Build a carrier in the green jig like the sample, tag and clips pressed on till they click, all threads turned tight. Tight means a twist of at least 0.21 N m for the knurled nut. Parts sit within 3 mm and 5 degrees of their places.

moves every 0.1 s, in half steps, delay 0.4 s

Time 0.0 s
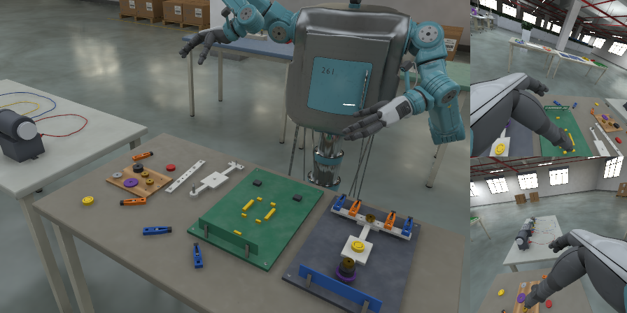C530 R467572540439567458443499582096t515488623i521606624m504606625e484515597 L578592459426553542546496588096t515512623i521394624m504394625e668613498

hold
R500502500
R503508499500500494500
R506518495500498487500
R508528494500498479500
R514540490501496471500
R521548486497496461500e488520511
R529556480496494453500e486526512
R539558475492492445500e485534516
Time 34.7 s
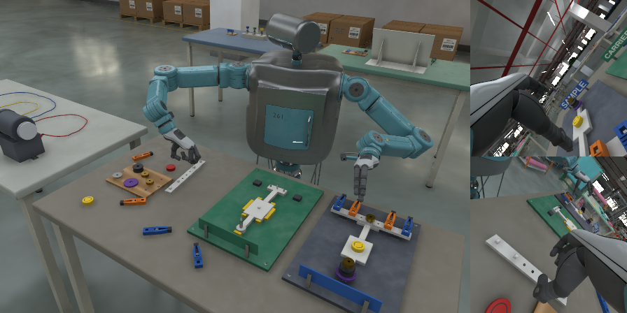C530 R458672531500600500589501455025t517519607i516575608m506543574e432615609 L595651461486571431540568562096t515512623i521394624m504394625e675651544

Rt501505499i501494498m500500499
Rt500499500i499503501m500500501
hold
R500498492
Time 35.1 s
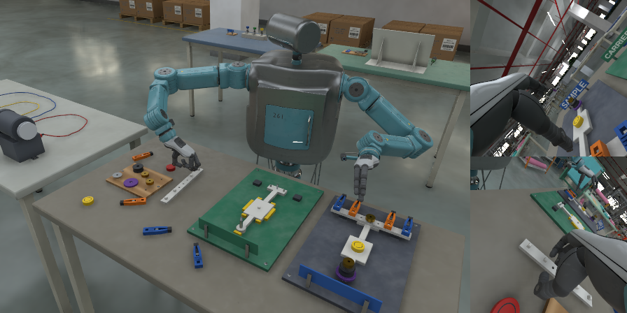C530 R458676531500600501589501455018t516523606i517569607m506543573e432616608 L595651461486571431540568562096t515512623i521394624m504394625e675651544

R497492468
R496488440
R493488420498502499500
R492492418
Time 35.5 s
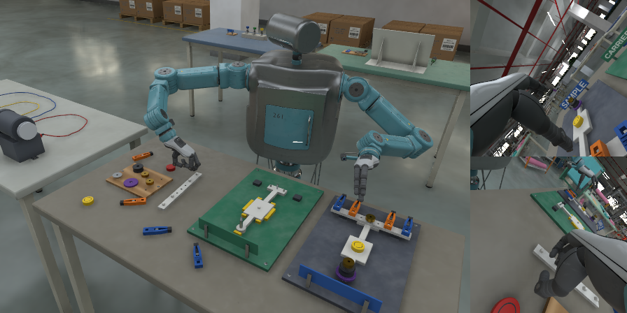C530 R458676530500600501589501455020t516522606i517572607m506543574e432616608 L595651461486571431540568562096t515512623i521394624m504394625e675651544

R494506439
R497516463e515502465
R498512485
hold
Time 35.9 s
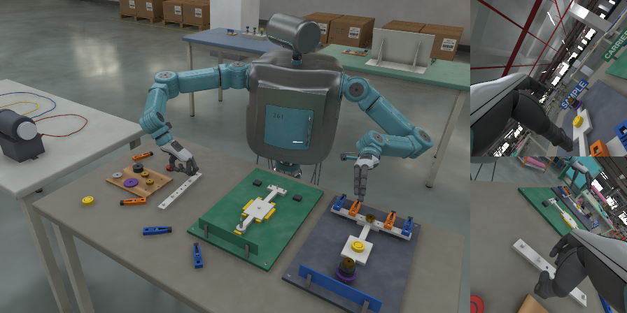C530 R457674515500600500589500454021t516522606i517572608m506543574e435617594 L595651461486571431540568562096t515512623i521394624m504394625e675651544

hold
hold
R501512496
R502526492
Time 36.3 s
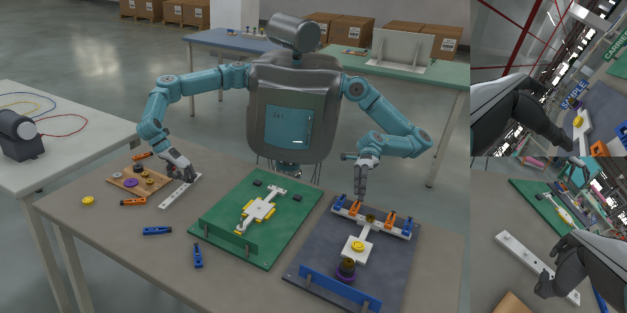C530 R457676510500600500589500454021t516522606i517572608m506543574e437617589 L595651461486571431540568562096t515512623i521394624m504394625e675651544

R502532492
R501532496
R500526500
R500520500
hold
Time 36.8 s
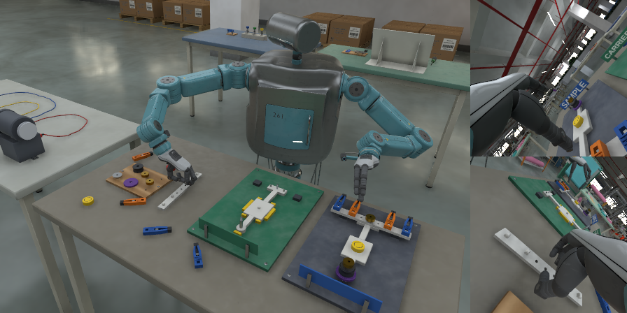C530 R457679509500600500589500454021t516522606i517572608m506543574e438620587 L595651461486571431540568562096t515512623i521394624m504394625e675651544

hold
R500500500
hold
hold
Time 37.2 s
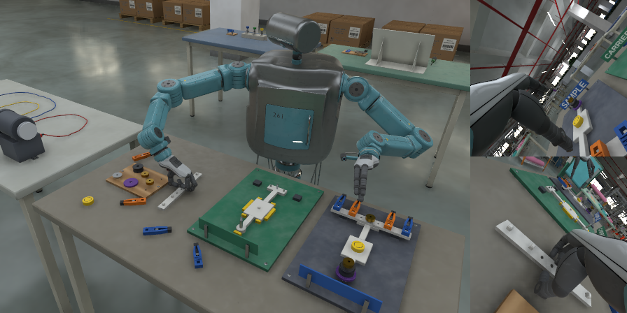C530 R457684509500600500589500454021t516522606i517572608m506543574e439622586 L595651461486571431540568562096t515512623i521394624m504394625e675651544

R499500496
R497500491
R499500491
hold
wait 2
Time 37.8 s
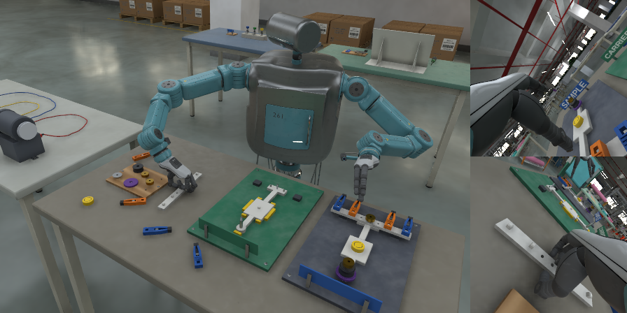C530 R457684508500600500589500454021t516522606i517572608m506543574e439622585 L595651461486571431540568562096t515512623i521394624m504394625e675651544

Rt501504500i501495500
hold
Ri501495500
Rt500502500i500495500
Rt500502500i500495500
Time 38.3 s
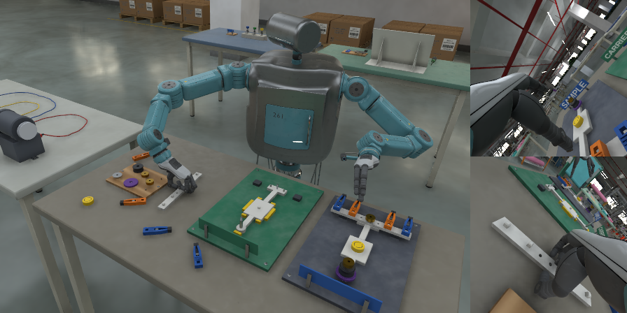C530 R457684508500600500589500454020t516522606i517571608m506543574e440622585 L595651461486571431540568562096t515512623i521394624m504394625e675651544

Ri500495500
Rt500499500i500499499
Rt501503499i501497498m500500498
R498502499t500506498i501494497m500500497
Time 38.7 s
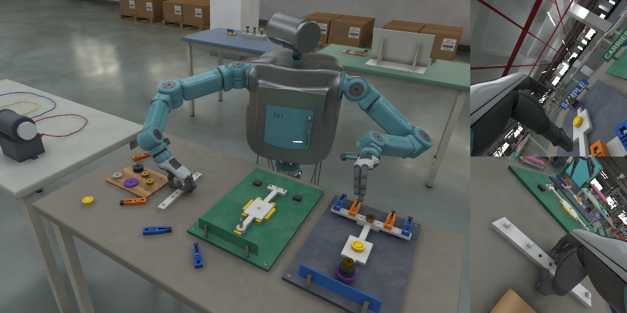C530 R457684508500600500589500454013t517526606i517565608m506543574e440622585 L595651461486571431540568562096t515512623i521394624m504394625e675651544

Rt500508498i501493497m500500497
R500502500t500508498i501491497m500500497
Rt501508497m500500497
Rm500500497
Ri502490496m500500497
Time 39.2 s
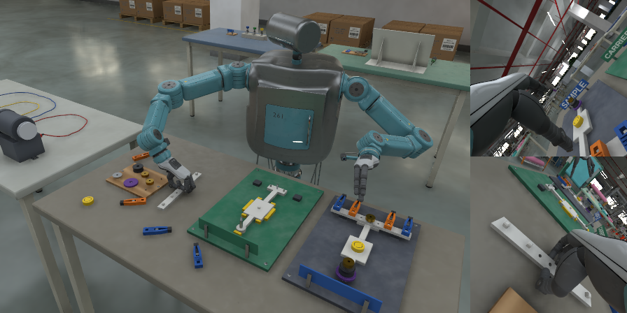C530 R456684508500600500589500454011t517527606i518564607m506543571e440622585 L595651461486571431540568562096t515512623i521394624m504394625e675651544

R500502500
Rm500500497
hold
Rm500500497
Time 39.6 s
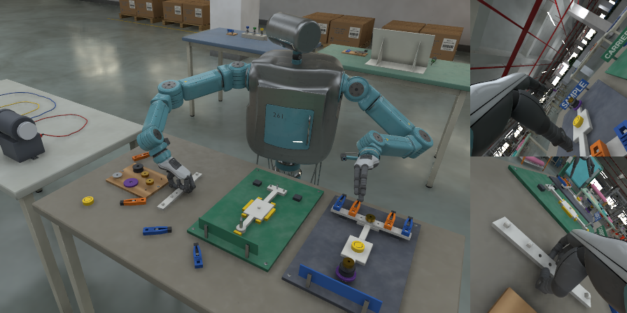C530 R457684508500600499589500454011t518528606i518564608m506544568e440622585 L595651461486571431540568562096t515512623i521394624m504394625e675651544

hold
R500498500
R500490500m500501499
R500480500
R500470500
R513458500500506500500
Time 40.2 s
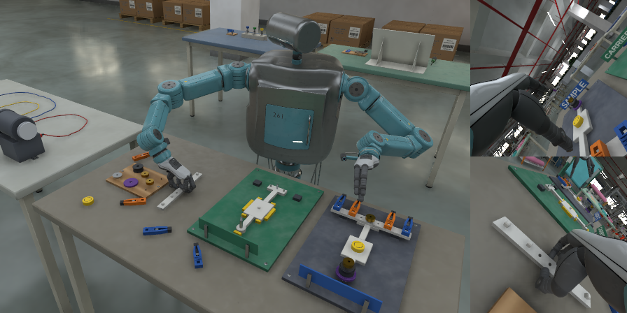C530 R457684508500600500589500454011t518528607i518564608m507544564e440622585 L595651461486571431540568562096t515512623i521394624m504394625e675651544

R532442499500518500500
R559438498500534500500
R587448498502550501500
R602462496500558500500e493458515
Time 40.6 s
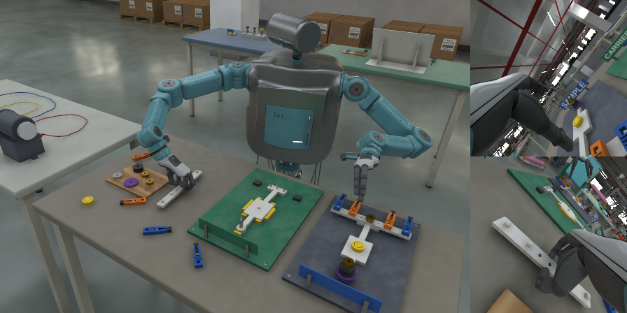C530 R457680508500600500589500454012t518528607i518564608m506544563e439619586 L595651461486571431540568562096t515512623i521394624m504394625e675651544

R604472497499558497500
R599480497501556498500
R599488497501556498500
R600490495501556498500
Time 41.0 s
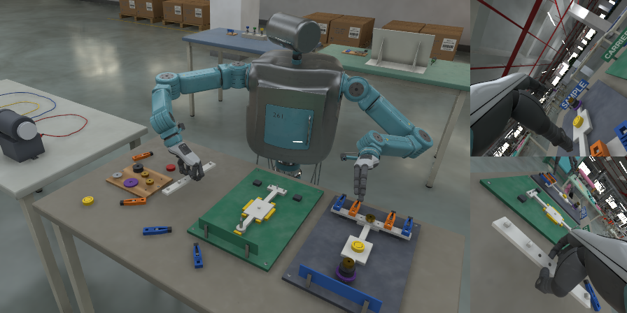C530 R471668507498600500572501431012t518528607i518564608m506545563e436612591 L595651461486571431540568562096t515512623i521394624m504394625e675651544

R602492496501558498500
R611494495498566499500
R621498494498572499500
R628502492498574499500
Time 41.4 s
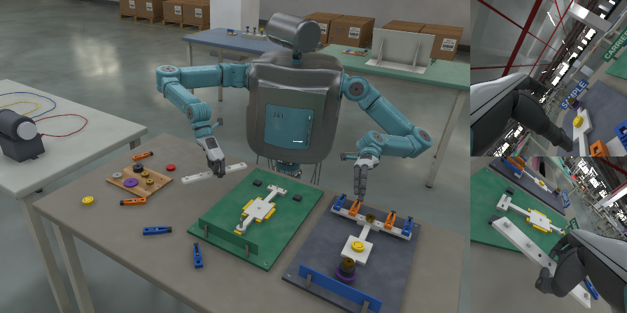C530 R492664507499600501538501408012t518528607i518564608m506545563e440606584 L595651461486571431540568562096t515512623i521394624m504394625e675651544

R628508494498574499500
R616514496498568499500e645514405
R597522499500556500500e630516433
R559532499500534500500e584522465
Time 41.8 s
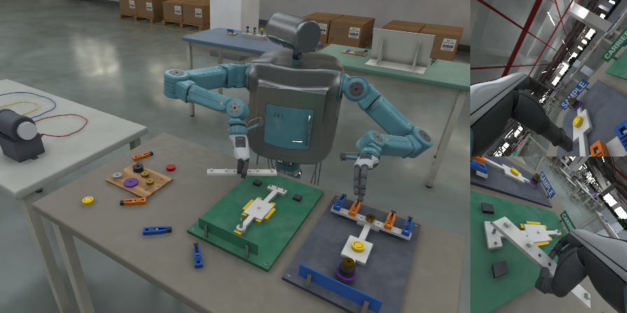C530 R517664506499600501491501400012t518528607i518564608m506545563e458606561 L595651461486571431540568562096t515512623i521394624m504394625e675651544

R525538499500514500500e540524487
R506528500498504499500
hold
R500500500
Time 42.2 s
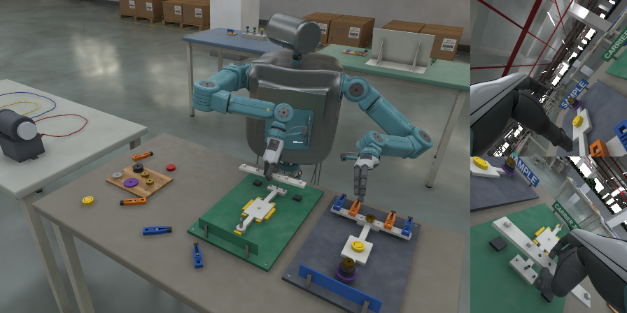C530 R540667505500600501448500414012t518528607i518564608m506545563e484610546 L596651461486571431540568562096t515512623i521394624m504394625e675651544

hold
hold
R501502498502498501500t499508496
R501504496502496501500
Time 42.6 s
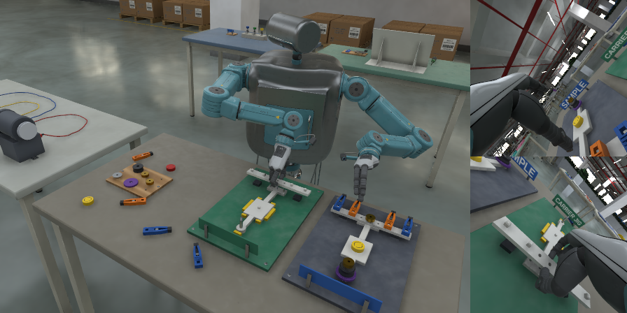C530 R541672505500600500445500416012t518528607i518564608m506545563e485613545 L595651461486571431540568562096t515512623i521394624m504394625e675651544

R501508496
R499510497
R498512499
R500512500
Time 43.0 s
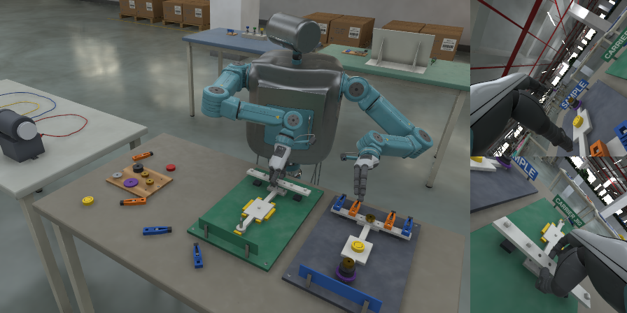C530 R541672505500600501446500416011t518528607i518564608m506545563e485613545 L595651461486571431540568562096t515512623i521394624m504394625e675651544

R500510500
R500510500
R500512500
R500512500
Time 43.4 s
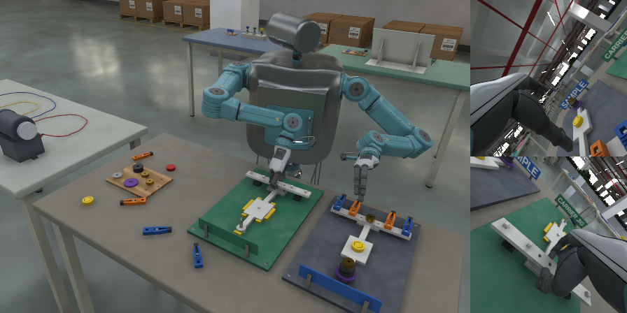C530 R541675504499600501447500415011t517528607i518564608m506545563e485614545 L595651461486571431540568562096t515512623i521394624m504394625e675651544

R500512500
R500510500
hold
hold
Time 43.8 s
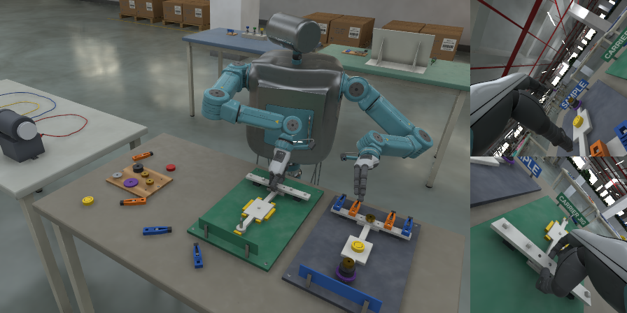C530 R541677504500600501447500415011t517528607i518564608m506545563e485616545 L595651461486571431540568562096t515512623i521394624m504394625e675651544

Rt500506497i501492496
Rt500502499i500497499
Rt500499500i500501500
hold
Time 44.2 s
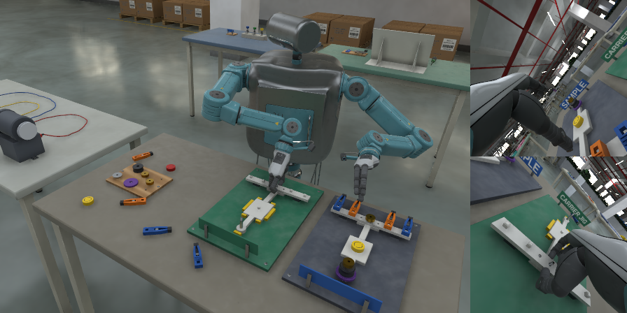C530 R541678504500600500447500415011t517528607i518564608m506545563e485616545 L595651461486571431540568562096t515512623i521394624m504394625e675651544

R500496500t500497500i500502500
R500490500t500497500i500502500
R500482500t499494500i499506500m500500501
R499474502t499496500i499506500m500499505
R490450505502498501500m500500506e484466503
R476426509501494503500m500500506e470450509
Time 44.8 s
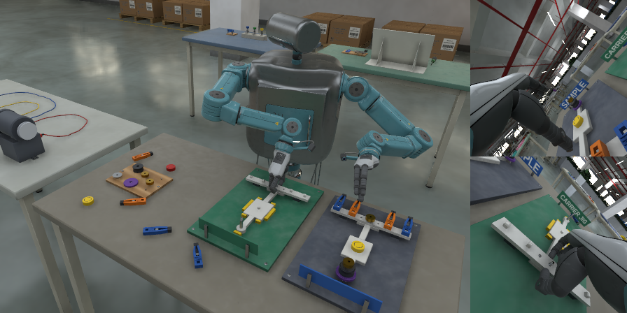C530 R541678504500600501447500415015t517525607i518567608m506545563e485616545 L595651461486571431540568562096t515512623i521394624m504394625e675651544

R450416518503488505500i500500499m500500506e445444523
R427418527506482506500m500499505e421446538
R410432535508476509500e411454552
R400446540507474511500m500500502e402466566
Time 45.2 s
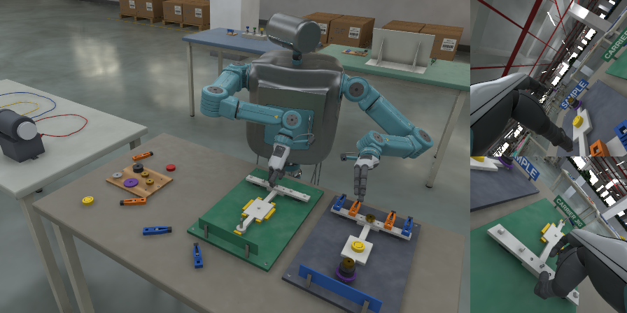C530 R539667505499600501449500414022t516521607i517573608m506544569e482609546 L595651461486571431540568562096t515512623i521394624m504394625e675651544

R395458543507472513500e402472579
R390466543507472513500
R390472543507472513500
R388478545506472514500
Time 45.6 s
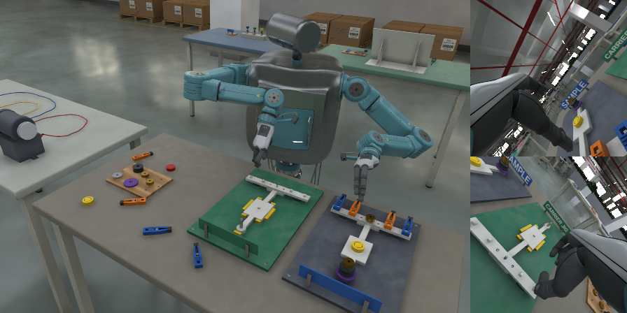C530 R520652512492600504463501407021t516521607i517572607m506543574e463600557 L595651461486571431540568561096t515512623i521394624m504394625e675651544

R388482545506472514500
R388486545504472514500e440510626
R388488545502470513500e452516634
R387490547502470513500e463524639
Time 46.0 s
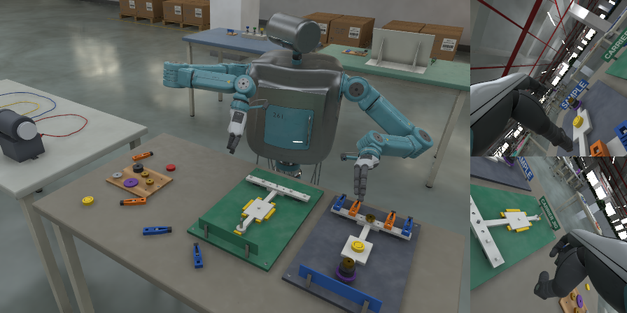C530 R496646522482598505484502401021t516521607i517572607m506544574e444598578 L595651461486571431540568561096t515512623i521394624m504394625e675651544

R385492548502470515500
R385496548502470515500
R385498546500470515500
R385498548499472516500
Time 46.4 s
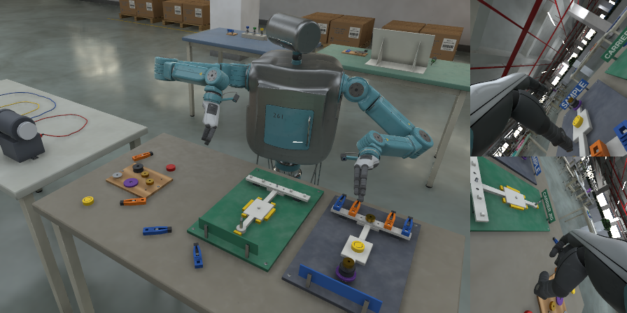C530 R472643531472596502505504400021t516521607i517572607m506544574e433602607 L595651461486571431540568561096t515512623i521394624m504394625e675651544

R385500548499470516500
R385502548498470514500
R385504546498470514500
R387504547497470516500e518520550
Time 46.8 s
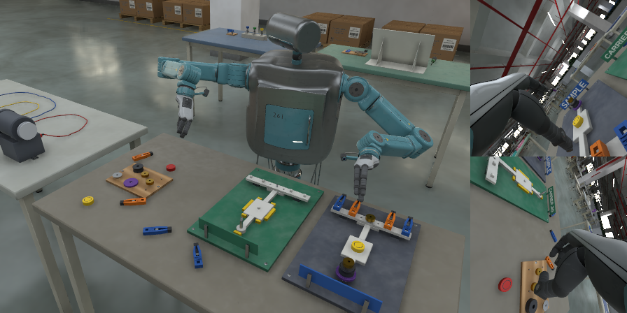C530 R447642541462592494526505404021t516521607i517572607m506544574e433609633 L595651461486571431540568562096t515512623i521394624m504394625e675651544

R399504542496472513500e514518536
R412506535496476511500e509512524
R430504529497482510500e505504512
R452504521498488508500e502504507
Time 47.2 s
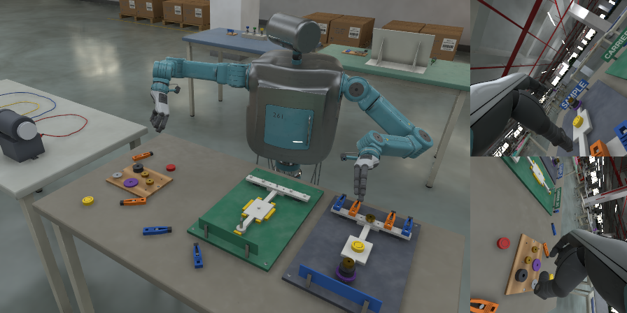C530 R422643551456588483546506411021t516521607i517572607m506544574e438614648 L595651461486571431540568562096t515512623i521394624m504394625e675651544

R476502511e501502503
R492500504499498502500e500500500
Re501500498
R501500498
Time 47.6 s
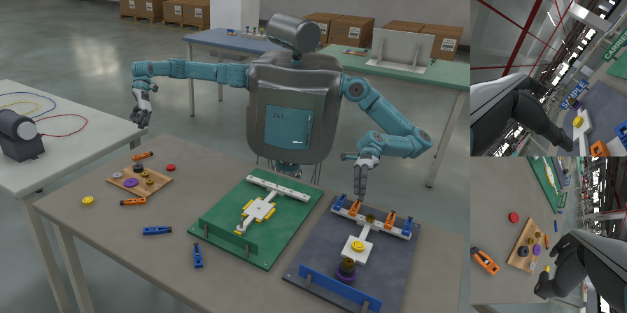C530 R407643557453585474557507418021t516521607i517572607m506544574e439615651 L595651461486571431540568561096t515512623i521394624m504394625e675651544

hold
hold
hold
R501500498
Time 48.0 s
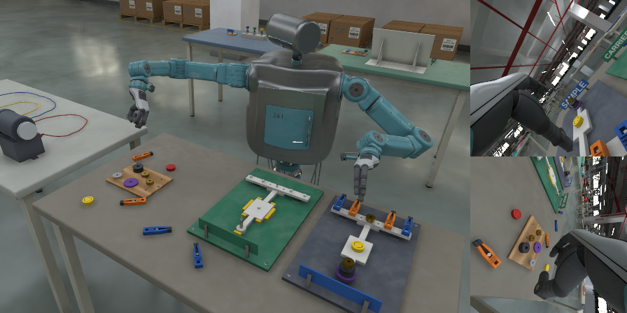C530 R406643557453584474558507419021t516521607i517572607m506544574e439616651 L595651461486571431540568562096t515512623i521394624m504394625e675651544

hold
hold
hold
Rt500500501i499501502
Rt501495508i498508510
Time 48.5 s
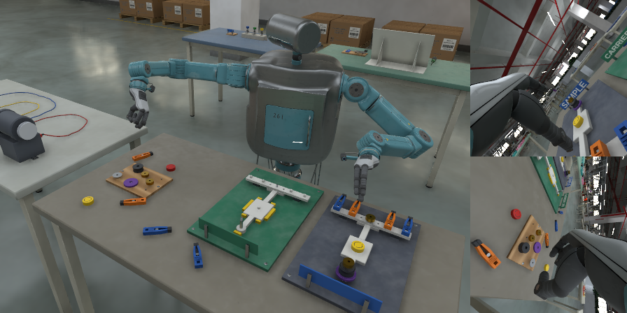C530 R406643557453584474558507419021t516521607i517572607m506544574e439615651 L595651461486571431540568562096t515512623i521394624m504394625e675651544

Rt503484516i498520517
Rt500473516i499527514
Rt501473509i501521507
Rt498481501i501513500
Rt498491498i501505499
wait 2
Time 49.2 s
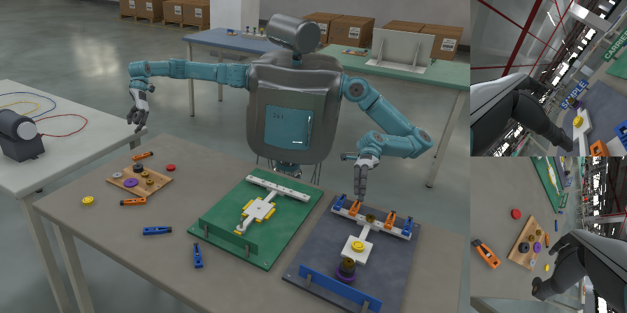C530 R406643557453584474558507419054t518501624i514597625m506544574e439615651 L595651461486571431540568562096t515512623i521394624m504394625e675651544

R494512505510500482500t499509501i500495501
R489528509521500465500t499515501i499489501
R486556512531500447500t500516501i500489501
R483580514535500440500t500513500i500488500
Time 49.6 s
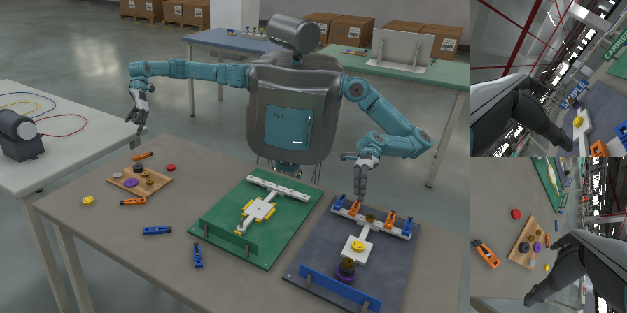C530 R406643557453584474558507419071t516488623i515605624m506544574e439615651 L595651461486571431540568562096t515512623i521394624m504394625e675651544

R486588512527500452500t500513500i500487500
R491582508518500470500t500515500i500487500
R496566505509500486500t500514500i500487500
R497548501t500511500i500488500
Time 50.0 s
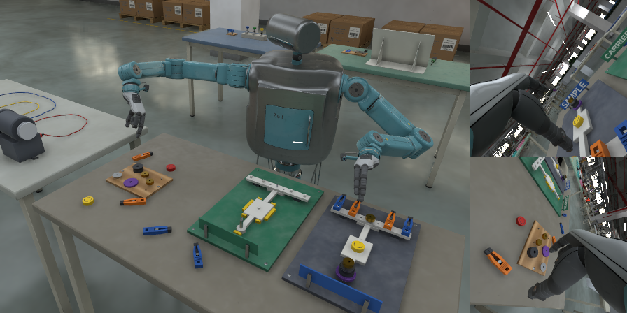C530 R405652560480597489560503420051t515503624i515594625m506544574e434612639 L596651461486571431540568562096t515512623i521394624m504394625e675651544

R498526499t500499500i500498500
R500508500t500505499i500493499m500500498
Rt500501500i500496500m499500500
Rt500503500
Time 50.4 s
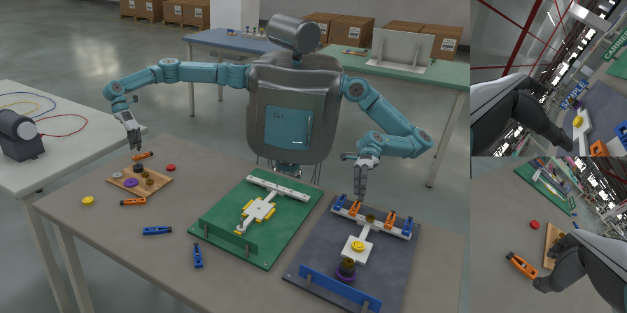C530 R404669561500600501561500420027t515519624i515578625m506544574e432612631 L595651461486571431540568562096t515512623i521394624m504394625e675651544

Rt500502500i500497500m500500501
Rt501510498i501491498m500500498
R500508500t500502500i500497500m501500500
R499520497t501508499i501492499m500500498
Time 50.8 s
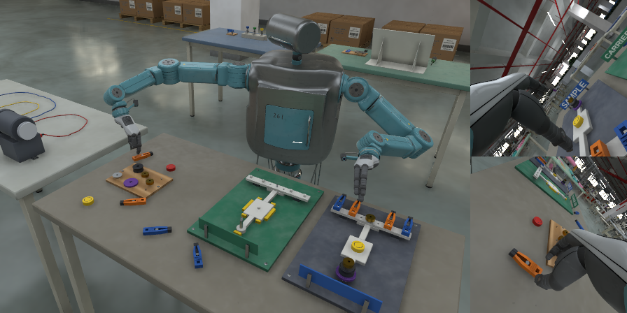C530 R404671561500600500560500420020t515522624i515571625m506543573e432613631 L595651461486571431540568562096t515512623i521394624m504394625e675651544

R499530497t499495501i499505501m500500502
R501532498498500499500
R501530498
R501524498
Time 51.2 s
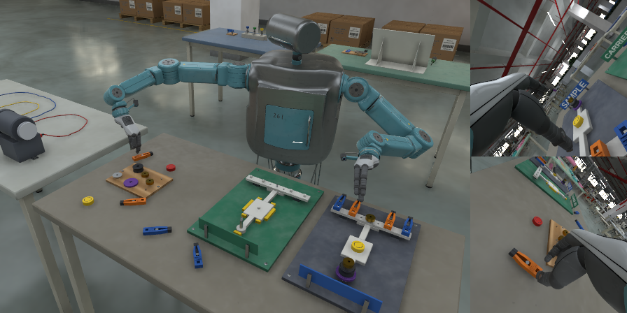C530 R404672561500600500560500420012t516527623i516566625m506543573e432613630 L595651461486571431540568562096t515512623i521394624m504394625e675651544

R500514500
R499506502
hold
R500500500
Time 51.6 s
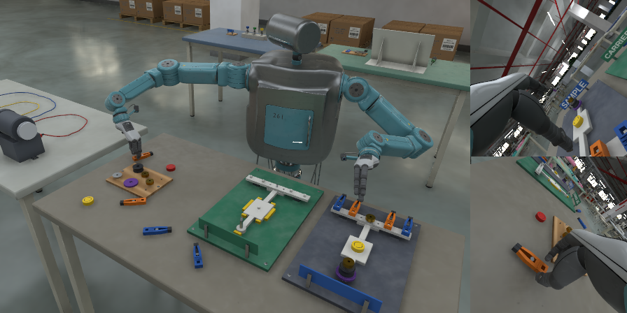C530 R404678561500600499560500420018t515524624i515570625m506543574e432614629 L595651461486571431540568562096t515512623i521394624m504394625e675651544

hold
Rt500505500i500496500
hold
R501500498t500505500i500496500
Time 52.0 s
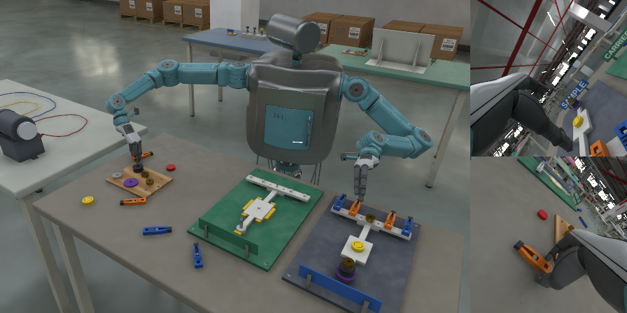C530 R404680561500600500560500420019t515523624i515570625m506543574e432614629 L595651461486571431540568562096t515512623i521394624m504394625e675651544

Rt500504500i500495500
Rt500504500
Rt500504500i500495500
Rt500500499i500499500
Rt500508498i501491498m500500498
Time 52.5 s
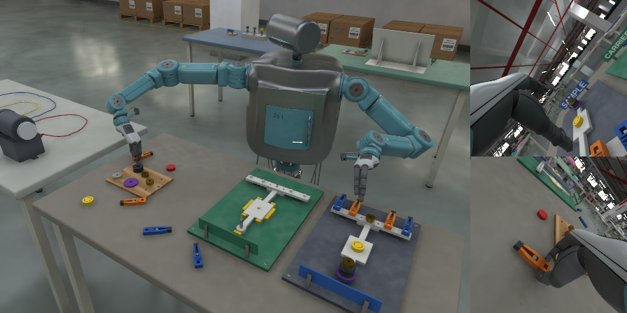C530 R404680561500600499560500420011t515528624i515566625m506543574e432614629 L595651461486571431540568562096t515512623i521394624m504394625e675651544

R500496500t502516495i503484494m500500497
R500492500t502521493i504479492m500500497
R502486501m500500497
R502480501t502522492i502480492m500500497
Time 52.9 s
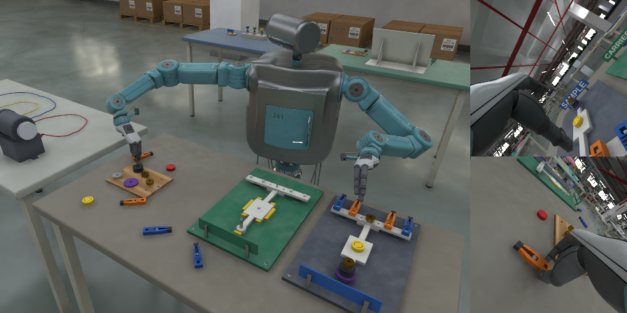C530 R404680561500600499560500420009t515530624i515564626m506543574e432614629 L595651461486571431540568562096t515512623i521394624m504394625e675651544

R509462497499500502500m500500497
R524440491496498507500t503521493m500500497
R552428481491496514500
R581430469487494521500m500500497
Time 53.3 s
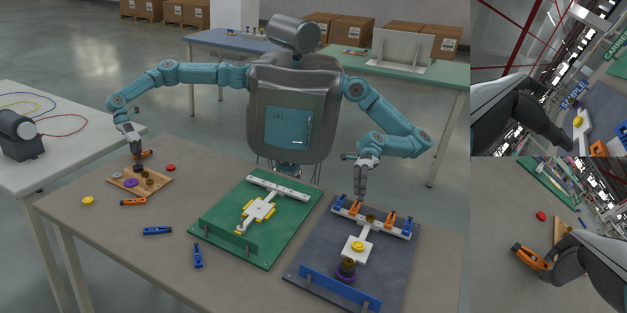C530 R404677561500600500560500420006t515531624i517562625m506543570e432613630 L595651461486571431540568562096t515512623i521394624m504394625e675651544

R602440461482494524500
R614454458479492521500m500500497e513508540 Le499500502
R619464455478490516500e507510523
R619472453477490514500
